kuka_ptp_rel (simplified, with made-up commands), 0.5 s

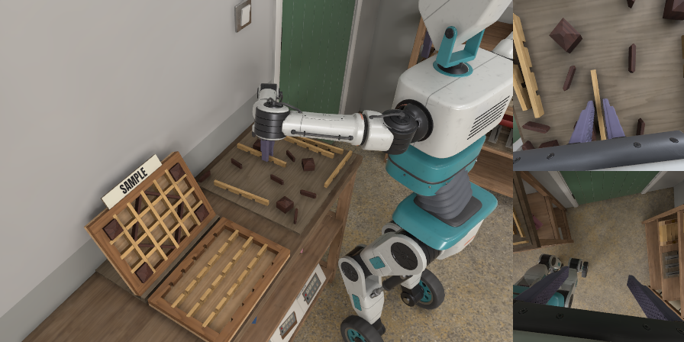R joints -2 116 33 122 -52 99 -137, 297 -326 317, 0 0 -100, 0 -100 0, 128. L joints 97 50 -115 95 -87 70 -118, 482 290 30, 0 0 -100, -32 95 0, 20. Torso joints 328. Base. Camera -425 1073 1070, 57 -46 -68, -63 -78 0

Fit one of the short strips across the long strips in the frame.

L: PTP_REL {A1 -0.47, A2 -0.25, A3 -0.06, A4 -0.33, A5 -0.13, A6 -0.32, A7 -0.52}
L: GRIP(0.2)
